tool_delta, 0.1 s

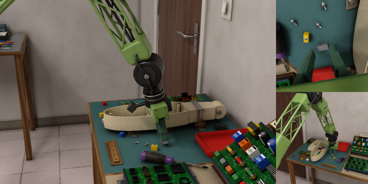R 84 586 1107, 20 98 4, -20 0 98, 37. Base. Camera 1414, 0 36 93, 100 0 0

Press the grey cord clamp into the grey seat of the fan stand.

R499501513500500499500 B500500500
